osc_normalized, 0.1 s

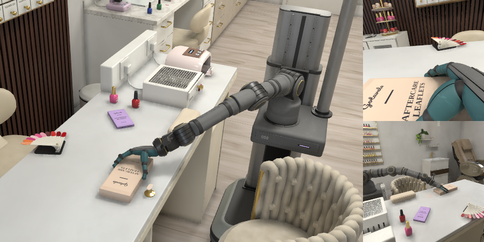R 681 -416 23, 78 -17 -61, -20 -98 3, 81, tips 15 -21 98, 18 92 102, 3 95 101. Camera 1766 65 906, -83 -24 -50, -32 95 7

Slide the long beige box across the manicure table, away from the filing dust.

[0.006, 0.005, -0.005, -0.002, -0.014, -0.016, -1.00, -0.002, -0.014, -0.006, 0.000, 0.013, -0.007, 0.000, 0.014, -0.006]
